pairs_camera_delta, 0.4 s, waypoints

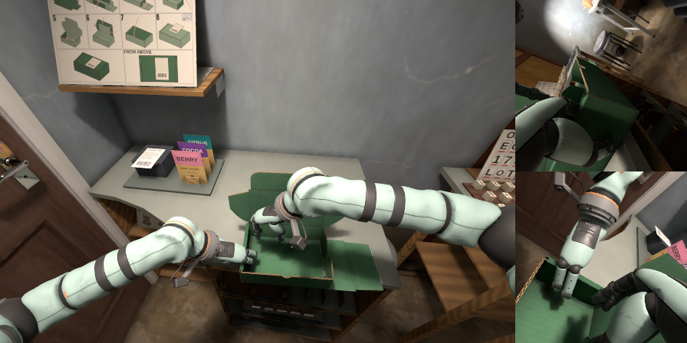R 28 160 524, 12 76 63, -89 -20 41, 47, tips 11 8 105, 21 67 109, 3 69 106. L -43 233 560, 16 50 85, -99 5 16, 4, tips 13 -41 102, 18 -57 105, 4 -58 105. Base. Head 8 34. Camera 1367, -2 -75 -66

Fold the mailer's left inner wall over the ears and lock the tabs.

R: position x=+104 y=+15 z=-27 rotation rx=+4.1 ry=-7.5 rz=+7.9 grip=+9 thumb thumb_x=+2 thumb_y=-4 thumb_z=-1 index index_x=-2 index_y=+7 index_z=-3 middle middle_x=+0 middle_y=+4 middle_z=+0 | L: position x=+0 y=+0 z=+2 rotation rx=+0.1 ry=+0.1 rz=+0.2 grip=+4 thumb thumb_x=+0 thumb_y=+3 thumb_z=+0 index index_x=+0 index_y=-2 index_z=+0 middle middle_x=+0 middle_y=-3 middle_z=+1 | base forward=+0 left=+0 turn_left=+0.0
